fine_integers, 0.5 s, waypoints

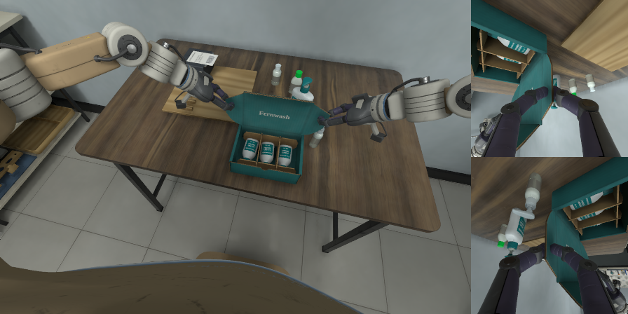R 555 -147 174, 41 54 -73, -81 59 -1, 0, tips 0 -7 146, 0 7 146. L 559 128 174, 39 -56 -73, 83 55 2, 0, tips 0 6 146, 0 -8 146. Base. Head 12 57. Camera 89 14 631, 53 11 -84, 20 -98 0
55467,-14652,17361,-11062,21686,4183,0,0,-737,14567,0,735,14572,55949,12843,17446,11594,21442,-4367,0,0,634,14574,0,-815,14565,0,0,0,2009,9993

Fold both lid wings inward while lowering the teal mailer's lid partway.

53964,-13098,17432,-7181,24189,2320,0,0,792,13801,0,-1431,13431,54361,11320,17513,7704,23993,-2492,0,0,-952,13685,0,1350,13402,1,0,3,2001,9993
